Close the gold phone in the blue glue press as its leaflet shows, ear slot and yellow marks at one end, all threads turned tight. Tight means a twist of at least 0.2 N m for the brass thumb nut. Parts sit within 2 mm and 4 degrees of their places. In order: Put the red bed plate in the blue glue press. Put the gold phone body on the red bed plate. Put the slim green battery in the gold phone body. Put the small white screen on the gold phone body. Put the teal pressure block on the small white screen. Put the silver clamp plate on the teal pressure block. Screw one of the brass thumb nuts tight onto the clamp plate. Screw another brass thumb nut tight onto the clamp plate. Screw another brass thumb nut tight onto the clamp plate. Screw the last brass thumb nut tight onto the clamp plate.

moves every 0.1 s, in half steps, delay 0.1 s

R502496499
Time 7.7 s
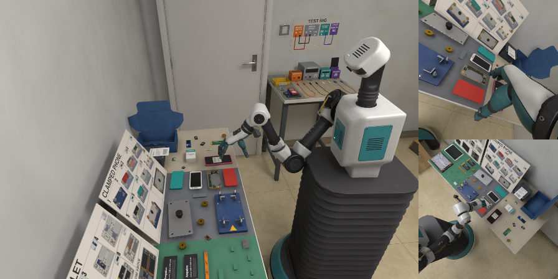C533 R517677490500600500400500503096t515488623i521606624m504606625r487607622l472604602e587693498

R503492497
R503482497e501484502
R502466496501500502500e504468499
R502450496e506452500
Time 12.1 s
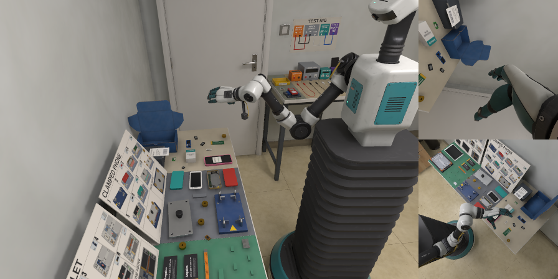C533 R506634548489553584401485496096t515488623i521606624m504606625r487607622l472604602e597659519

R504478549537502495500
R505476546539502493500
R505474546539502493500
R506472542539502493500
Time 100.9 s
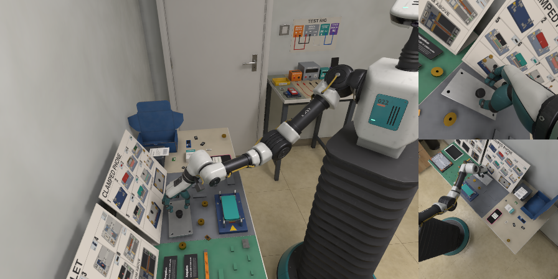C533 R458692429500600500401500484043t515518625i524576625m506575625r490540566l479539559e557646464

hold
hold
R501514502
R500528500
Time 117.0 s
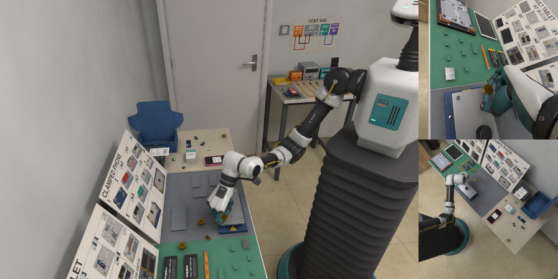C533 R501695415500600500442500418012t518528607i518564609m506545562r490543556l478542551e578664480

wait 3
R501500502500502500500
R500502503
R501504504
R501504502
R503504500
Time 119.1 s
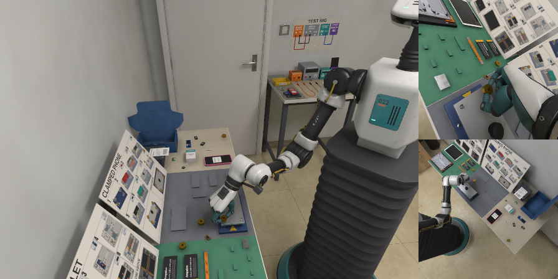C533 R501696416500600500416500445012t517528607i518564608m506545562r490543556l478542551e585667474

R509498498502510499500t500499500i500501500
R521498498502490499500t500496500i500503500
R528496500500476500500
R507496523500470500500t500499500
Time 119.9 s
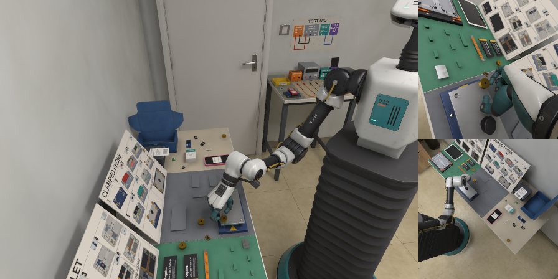C533 R499697418500600500431500428016t517525607i518567608m506545562r490543556l478542551e579664479

R543496445500470500500m500499506r500498504l501497503
R551496483498480501500m500500506r500499503l501498505
R528496524t503503498m500500505
R486498554t501501499m500500504r500500502l500500503
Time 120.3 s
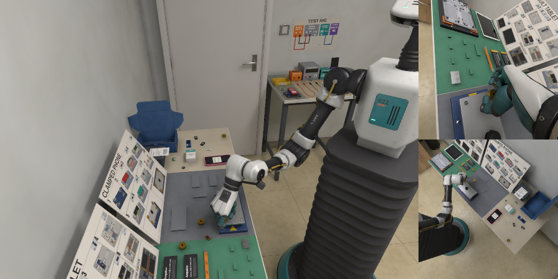C533 R506696414500600501442500419016t517525607i518568607m506544569r490542560l479539556e582665479

R456498550m500500504l500500503
R453500516t499500500i499497499r500500502l500500502
R477500473i499494499r500500502
R517494443i500498500r500500502l500500501
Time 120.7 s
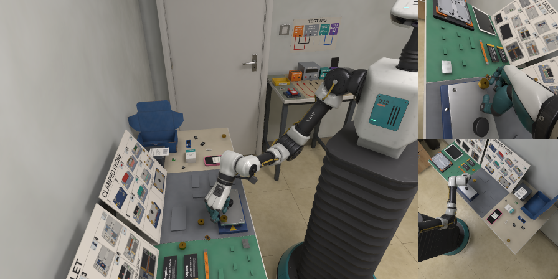C533 R498697417500600500441500419016t517525606i517569607m506544573r490541563l478539558e576663480

R548494449m500500501r500500502
R552496484t504502500i500501500
R531498524r500499501
R486500554r500499501
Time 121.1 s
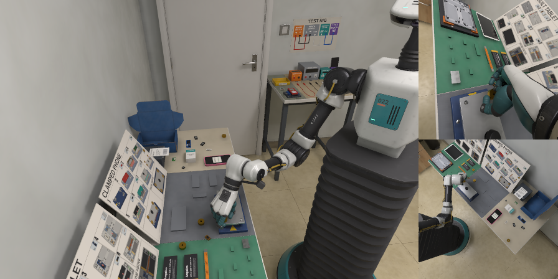C533 R505696413500600500442500419017t517525607i517568608m506544574r490541564l478539559e581665476

R456500550r500499501
R453500516i500496499
R477500473t499500500i500494499r500500501
R517494443i500498500
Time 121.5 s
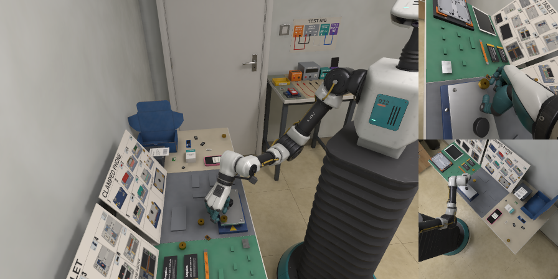C533 R498697417500600500441500419016t517525607i517568608m506544574r490540566l478539559e576663481

R550494447
R552494487
R529496525t504504498i500501500
R486500554
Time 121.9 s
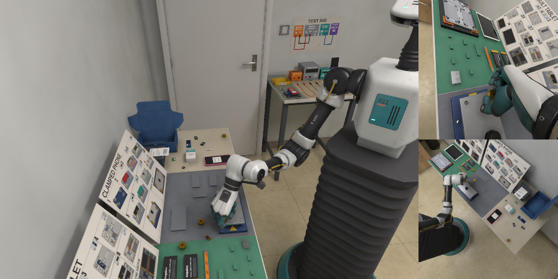C533 R505696413500600500441500419016t516525607i517568608m506544574r490540566l478539559e581665476

R456500550t501500500
R450500516i500496499
R475500474i500494498
R517494443
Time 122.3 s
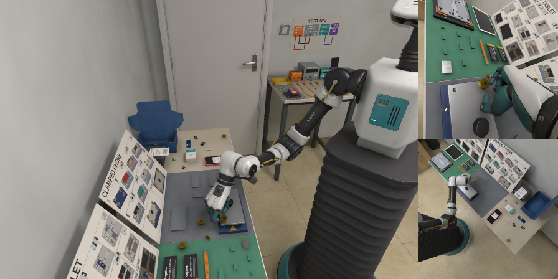C533 R498697418501600500442500419016t517525607i517569608m506544574r490540566l478539559e577663484

R550494447
R552494487i500500501
R530496527t503505498
R486500554
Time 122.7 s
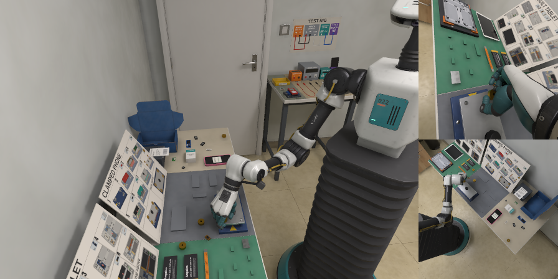C533 R505696413500600500441500419017t517524607i517568608m506544574r490540566l478539559e581665476

R455498549t500501500
R450500516
R477500473i500494497
R517496443t500499500i500499499
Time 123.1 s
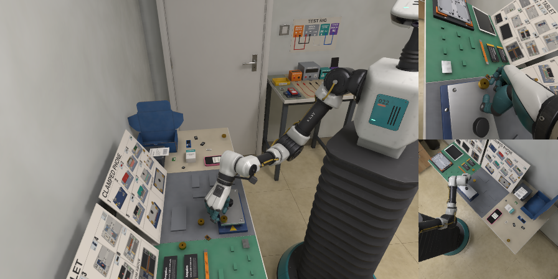C533 R498697417501600500441500419015t517526607i517568608m506544574r490540566l478539559e576663480

R551494449
R554496486
R528498524t504503498
R484500553
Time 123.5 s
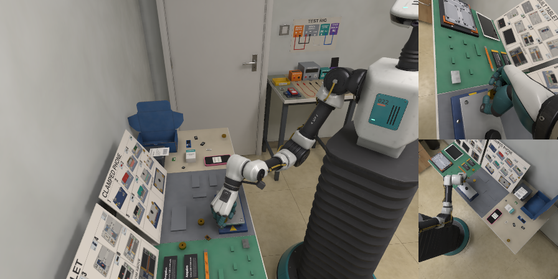C533 R506697414500600500441500419016t517525606i517568607m506544574r490540566l478539559e582665479

R456498550
R453500516
R477500473i500494499
R519494442i500499500
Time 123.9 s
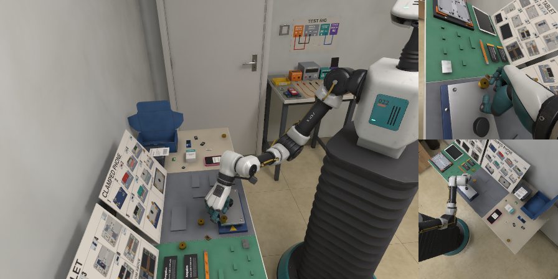C533 R498697418501600500442500419016t518525606i517569608m506544574r490540566l478539559e577663484

R548494449
R552496484t503502500
R528498524
R486500554
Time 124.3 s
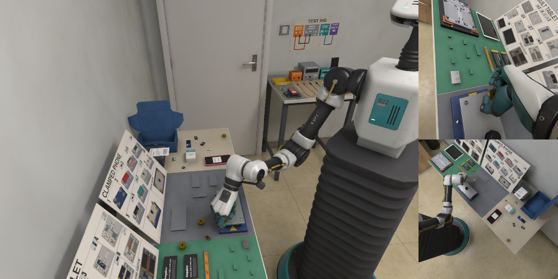C533 R505697413500600500442500419016t517525607i517568608m506544574r490540566l478539559e581665476

R456498550
R452500517
R477500473i500494498
R519494442i500499500
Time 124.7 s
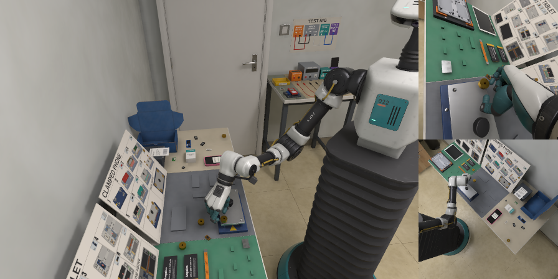C533 R498697417501600500441500419016t517525606i517568608m506544574r490540566l478539559e576663481

R550494447
R554496486
R528498526t504504498
R486500554t501501499
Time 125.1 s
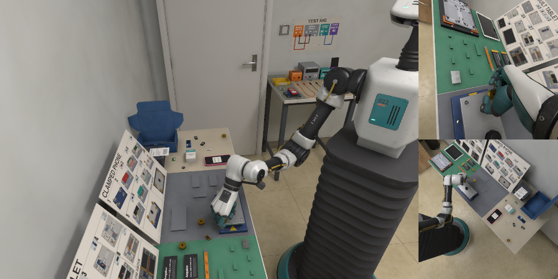C533 R505697413500600500442500419016t517525607i517568608m506544574r490540566l478539559e582665476

R455498549
R452500514
R477500473i500494498
R517494443i500498499
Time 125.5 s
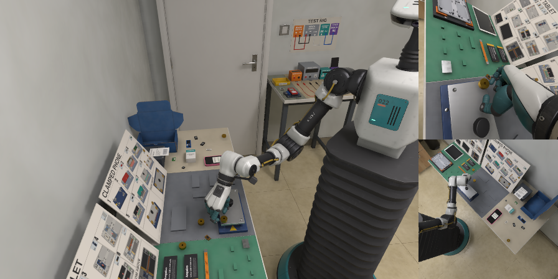C533 R498697417501600500441500419016t518525606i517569608m506544574r490540566l478539559e576663480

R547494444
R547496460i500501500
R525496474t504504498
hold
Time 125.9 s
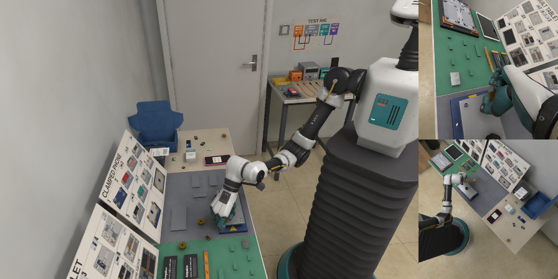C533 R505697410500600500442500419017t517525606i517568608m506544574r490540566l478539559e581665474

Rt500501500
Rt499500500
hold
hold
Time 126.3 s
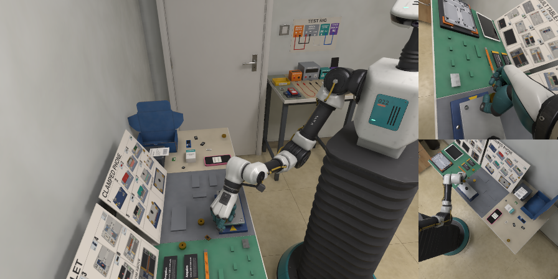C533 R504697410500600500441500419016t517526606i517569608m506544574r490540566l478539559e581665474

R506496500
hold
hold
hold
R506496526
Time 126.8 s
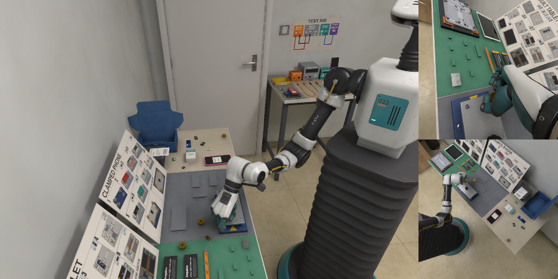C533 R505697410500600500441500419016t517526606i517569608m506544574r490540566l478539559e582665474

R509496550
R485498563
R459498548
R453500513i500494499
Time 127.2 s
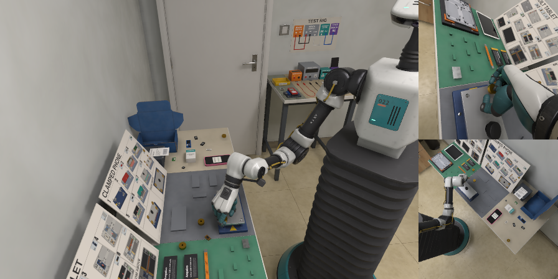C533 R505697416500600499442500419018t517526606i517574609m506544574r490540566l478539559e581665482

R478500471i500492498
R517496443i500498499
R548496449
R551496486t503502500i500501500
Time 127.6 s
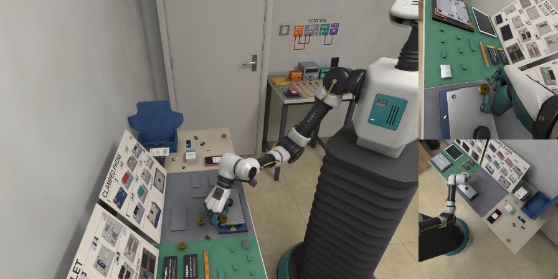C533 R500697414500600501441501419018t514523607i517568607m506544574r490540566l478539559e580664477

R528496526
R487498556
R456498550
R452500517
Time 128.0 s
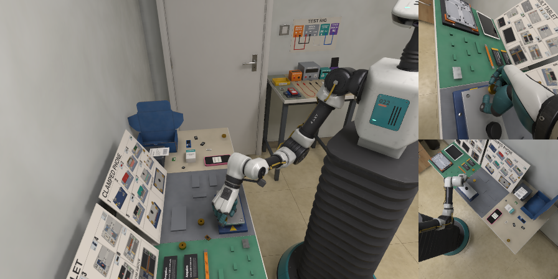C533 R504697417500600500442500419019t517525606i517575609m506544574r490540566l478539559e579664484

R475500474i500492498
R517496443i500498500
R550494447
R554496486t502502500
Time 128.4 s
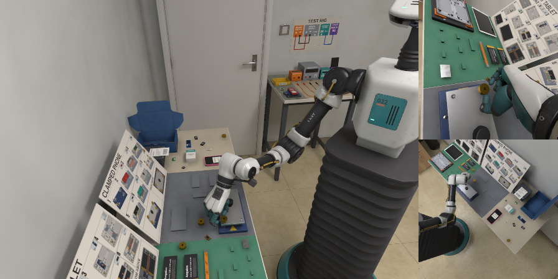C533 R499697415500600501441501419018t515523606i517568607m506544574r490540566l478539559e577663478

R528498526
R485500557
R455498552
R450500519
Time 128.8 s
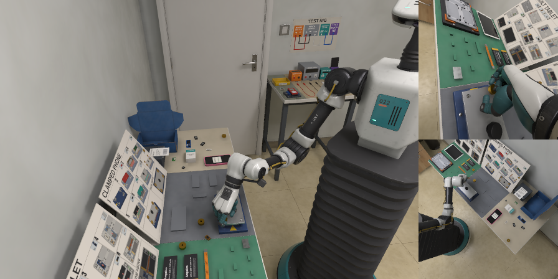C533 R504697417500600500442500419019t517525606i517575609m506544574r490540566l478539559e579664484

R477500473i500493498
R519494442
R550494447i500499500
R552496487i500501500
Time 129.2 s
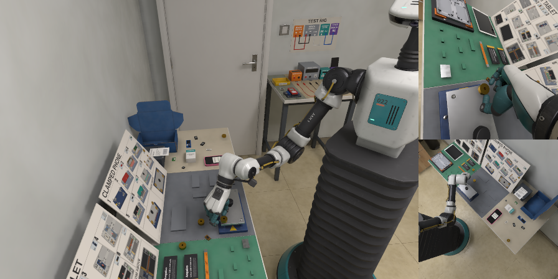C533 R501697414501600501441501419019t514522607i517568607m506544574r490540566l478539559e580664476

R527496529t503504499i500501500
R485498557t501501499
R456498550
R452500517t499500500i499495499
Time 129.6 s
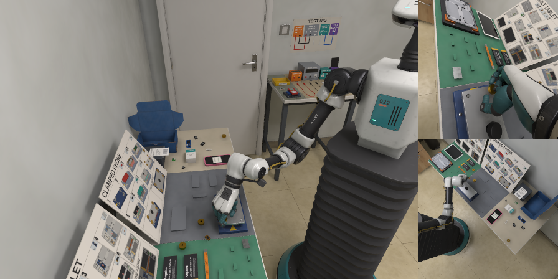C533 R504697417500600500442500419019t518525606i517575609m506544574r490540566l478539559e579664484

R475500474i500492498
R517496443i500498500
R548496449
R552496487t503502500i500501500
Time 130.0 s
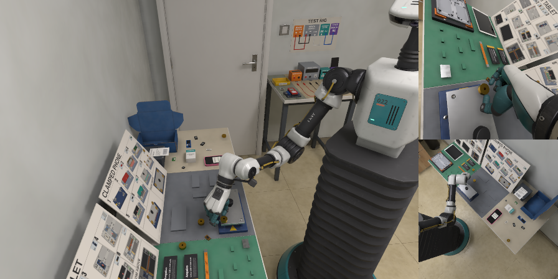C533 R499697415500600501441501419018t514523606i517568607m506544574r490540566l478539559e577663478

R528496526t504503499
R486498554t501501500
R456498550
R452500517
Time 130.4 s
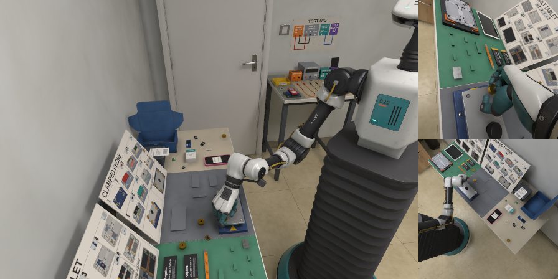C533 R504697417500600500442500419019t518525607i517575609m506544574r490540566l478539559e579664484

R477500473i500493499
R517496443i500498500
R550494447
R552496487
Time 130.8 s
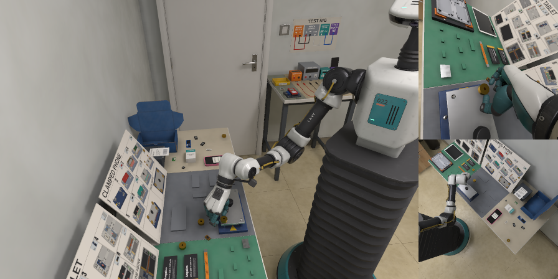C533 R500697414500600501441501419019t514523608i517568608m506544574r490540566l478539559e580664476

R528496526t503503498
R485500557t501501499
R456498550
R452500517t499500500
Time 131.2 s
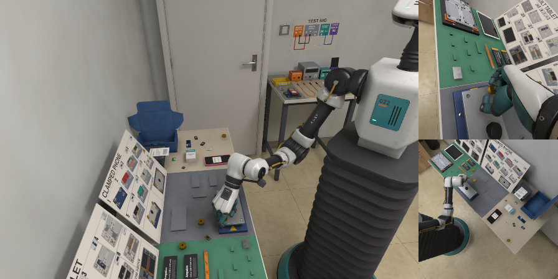C533 R504697417500600500442500419019t518526606i517575609m506544574r490540566l478539559e579664484

R477500473i500493498
R519496445i500498499
R551496449i500500499
R554496486t503502500i500501500
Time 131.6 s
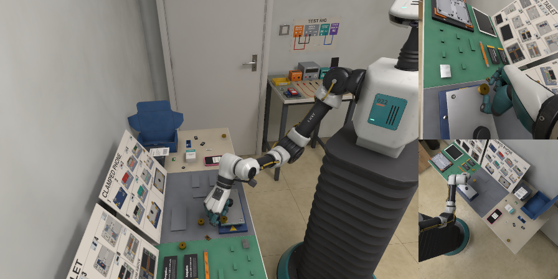C533 R499697415500600501441501419017t514523606i517568607m506544574r490540566l478539559e577663478

R528496526
R484498555
R455498552
R450500519i499496499
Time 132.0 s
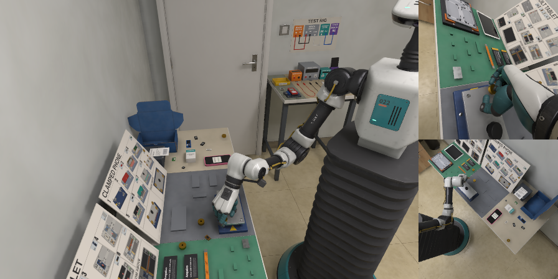C533 R504697417500600500442500419019t517525606i517575609m506544574r490540566l478539559e579664484

R477500473i500493499
R519496442i500498500
R550494447
R552496487
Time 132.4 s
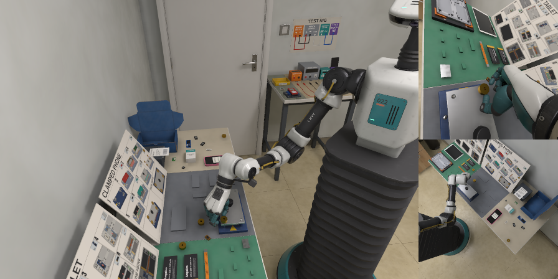C533 R499698415500600501441501419018t515523607i517568608m506544574r490540566l478539559e577663478

R526496528
R485500557
R456498550
R450500519
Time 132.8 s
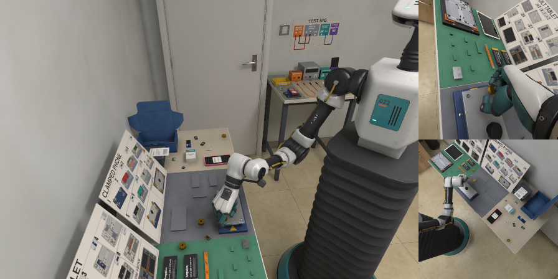C533 R504697417500600500442500419019t517525606i517575609m506544574r490540566l478539559e579664484

R477500473i501493498
R519496445i500498499
R550496447i500500499
R552496487i500501500
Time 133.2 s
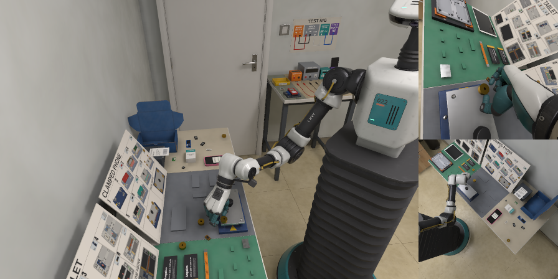C533 R501698414501600501441501419018t515523607i517568607m506544574r490540566l478539559e580664476

R528494526
R485498557
R456498550
R447500518i499497500
